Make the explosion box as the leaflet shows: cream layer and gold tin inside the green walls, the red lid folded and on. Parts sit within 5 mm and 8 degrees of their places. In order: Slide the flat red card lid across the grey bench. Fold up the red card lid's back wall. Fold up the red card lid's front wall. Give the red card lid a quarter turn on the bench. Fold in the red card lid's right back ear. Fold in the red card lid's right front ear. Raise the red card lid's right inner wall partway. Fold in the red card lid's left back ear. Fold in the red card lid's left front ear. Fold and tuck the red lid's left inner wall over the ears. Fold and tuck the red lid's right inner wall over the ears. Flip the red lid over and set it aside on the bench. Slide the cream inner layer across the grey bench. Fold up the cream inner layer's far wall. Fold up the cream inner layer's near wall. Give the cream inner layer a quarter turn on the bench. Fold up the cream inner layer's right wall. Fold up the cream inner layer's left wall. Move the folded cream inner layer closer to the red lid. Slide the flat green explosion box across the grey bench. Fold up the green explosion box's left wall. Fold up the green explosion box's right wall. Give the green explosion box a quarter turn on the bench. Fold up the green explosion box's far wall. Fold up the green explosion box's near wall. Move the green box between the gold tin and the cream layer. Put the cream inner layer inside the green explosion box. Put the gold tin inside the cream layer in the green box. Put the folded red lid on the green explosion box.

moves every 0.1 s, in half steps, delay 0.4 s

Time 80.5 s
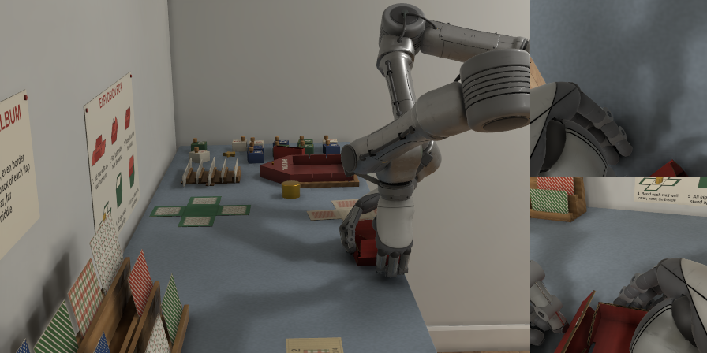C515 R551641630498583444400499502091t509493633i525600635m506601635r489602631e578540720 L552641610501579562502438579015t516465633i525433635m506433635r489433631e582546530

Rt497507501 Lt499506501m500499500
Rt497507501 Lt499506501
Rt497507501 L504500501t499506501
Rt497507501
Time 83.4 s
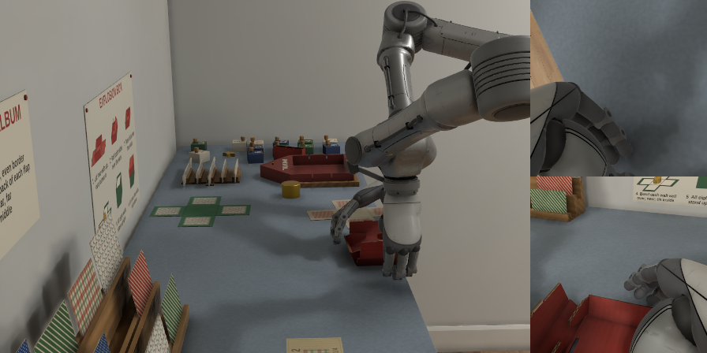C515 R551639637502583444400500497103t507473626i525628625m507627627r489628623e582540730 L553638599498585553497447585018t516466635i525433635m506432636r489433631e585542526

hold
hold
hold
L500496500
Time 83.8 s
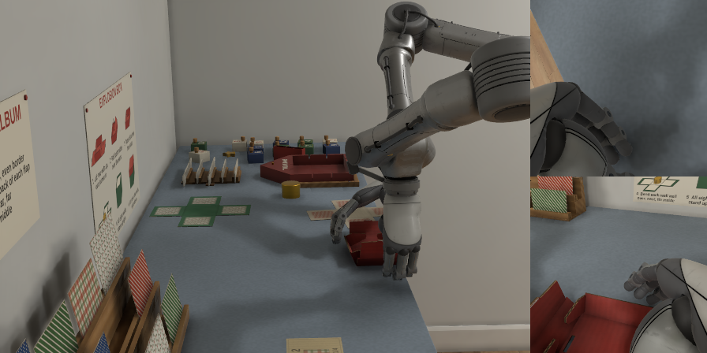C515 R551639638502583444400500497103t507476626i525627625m507627627r489628623e582540730 L553638599498585553497447585018t516466635i525433635m506432636r489433631e585541526

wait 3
R498498502t500503501i500497502m500496502r500496503
R496498503498500500500t501507503i500494505m500493505r500492505e500512510
R496498501t501510505i500491506m500490506r500489506e500512510
Rt501510506i500489507m500489507r500489506e499508504 L502500502
Ri500489506m500489505r500490504
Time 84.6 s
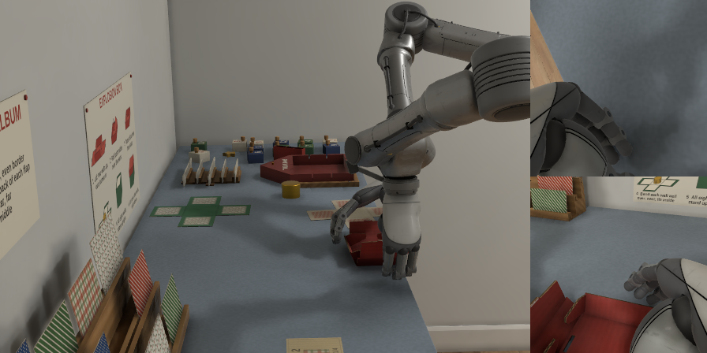C515 R551639638502583444400500497103t507476626i525627625m507627627r489628623e582540730 L553638599498585553497447585018t516466635i525433635m506432636r489433631e585541526

Rt499491496i500494503m500500499r500501500
Rt498485493i500494502m500503498
Rt501518505i500494502m500496501r500496501
Rt501538509i499487503m500489503r500497501
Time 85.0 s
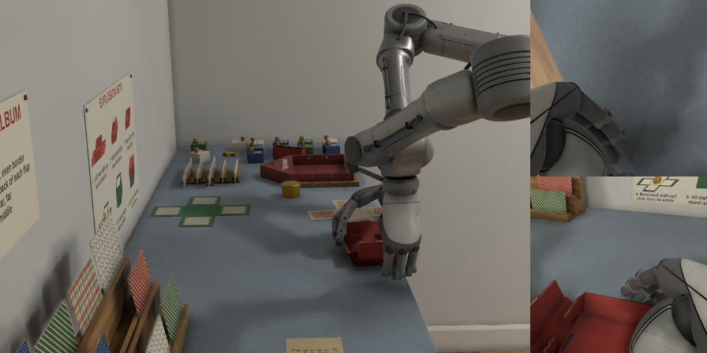C515 R550639638502583444400500497103t508485631i525616634m507615635r489615630e583541731 L553638599498585553497447585018t516466635i525433635m506432636r489433631e585541527

Rt502551509i499481504m500485503r500495501
R504500497t499535504i498478503r500493502e498508500
R503502493500502500500t497522501i498480503m500491500e496516501
R504502487500504498500t496517500i498481503r500494501e493516493 L500498502500502500500
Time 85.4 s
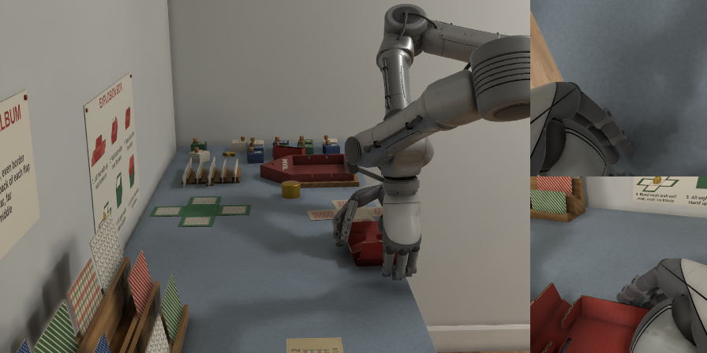C515 R550639638502583444400500497103t508483630i525611635m507614634r489614630e583541731 L553638599498585553497447585018t516466635i525433635m506432636r489433631e585541527

R505502483500506498500t496519500i498481502m500490500r500499500 L499498504
R507502484t495514500i499491501m500495500 L497500507500502502500
R506502489502502500500t494508500i499496501m500498500 L497500507500504502500
R505506493t495504500i500499500m500501500r500499500 L497500507500504500500
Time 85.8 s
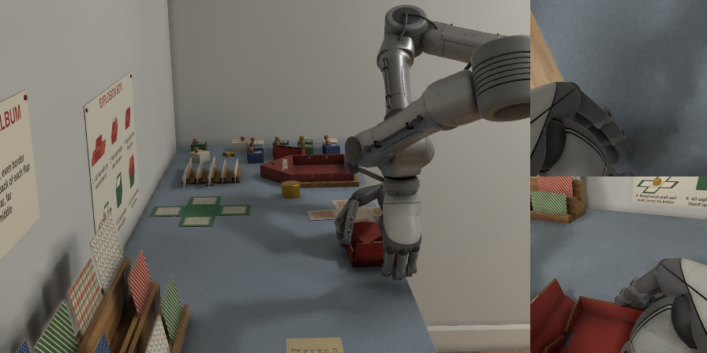C515 R550639637501583444400499498088t510502636i525605637m507607636r489608632e582543732 L553638599498585553497447585018t516466635i525433635m506432636r489433631e585541527

R504512497t496500500i499500500m500502500r500499500 L497500507500504500500
Rt496499500i500501500r500502499 L497500507
R504508499500500498500t497498500 L497500505500502500500
R504504499t497501500i500498501r500499500
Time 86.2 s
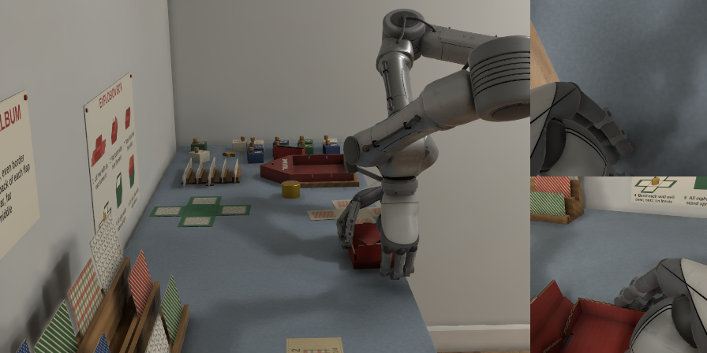C515 R551639634499583444400499501089t510501635i525606637m507607636r489608632e581544729 L552638600499585553499447585018t516466635i525433635m506432636r489433631e584542528

Rt496504500i499494501m500499500
Rt496505500i499493501
Rt496505500m500498500r500498500
Rt496506500i500494501 L500498502
